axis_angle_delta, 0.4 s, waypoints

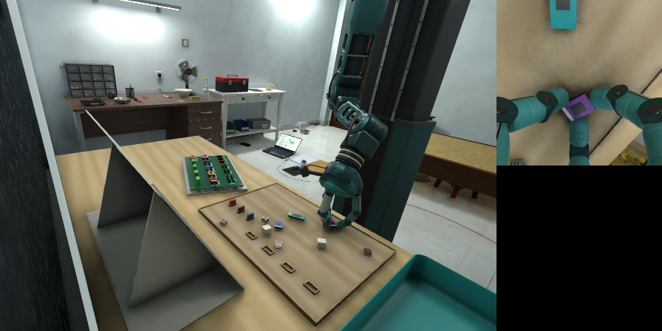R 237 179 25, 0 0 -100, -97 -24 0, 23, tips 0 -20 153, 17 10 153, -17 10 153. Base. Camera 681 582 400, -40 -83 -39, -91 41 7

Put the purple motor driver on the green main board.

position: 0.0 0.0 0.0; rotation: -0.95 0.13 -0.28 0.3; gripper: 0.6; thumb: 0.0 0.6 -0.2; index: -0.3 -0.2 -0.2; middle: 0.7 -0.4 -0.2
base: 0.0 0.0 0.0
